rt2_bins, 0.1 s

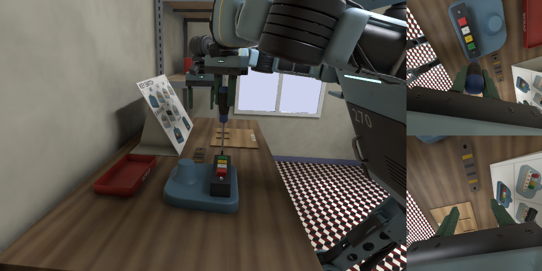R 575 -257 183, -1 0 -100, 100 0 -1, 66. L 490 -43 242, 0 0 -100, 84 -54 -1, 29. Base. Camera 487 644 364, 8 -95 -31, -100 -9 2

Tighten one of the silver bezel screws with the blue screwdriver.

0 128 128 128 128 128 128 101 128 128 128 128 128 172 255 128 128 128
